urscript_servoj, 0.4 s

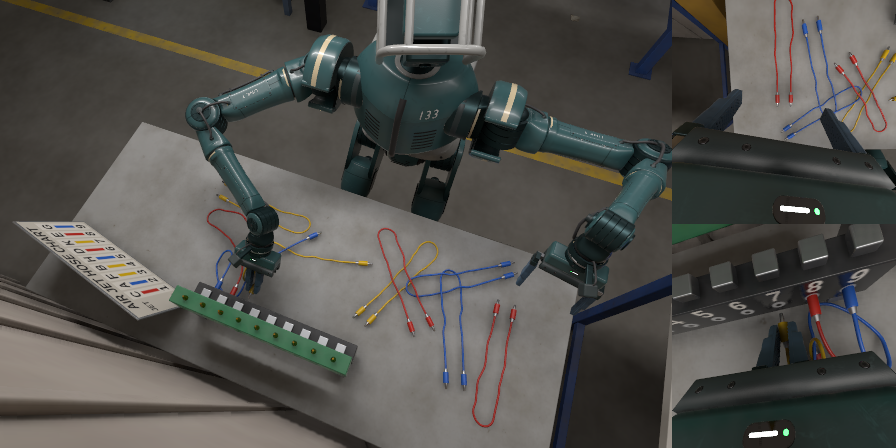R joints 80 51 -97 105 -135 61 69, 564 -230 859, 61 -1 -80, -1 -100 1, 13. L joints 106 96 -84 119 -86 90 13, 376 427 1038, 35 -5 -93, -19 -98 -1, 110. Torso joints 352. Base. Camera 744 116 1935, -36 -18 -91, -37 93 -3
servoj([1.4038, 0.8940, -1.6879, 1.8404, -2.3607, 1.0592, 1.2040]) # right
rq_move(226) # right
servoj([1.8575, 1.6670, -1.4702, 2.0771, -1.5015, 1.5691, 0.2315]) # left
rq_move(0) # left
set_torso([0.352])
set_base([0.000, 0.000, 0.0000])

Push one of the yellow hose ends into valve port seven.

servoj([1.4063, 0.8738, -1.6809, 1.7974, -2.3427, 1.0475, 1.1790]) # right
rq_move(255) # right
set_base([0.000, 0.000, 0.0002])
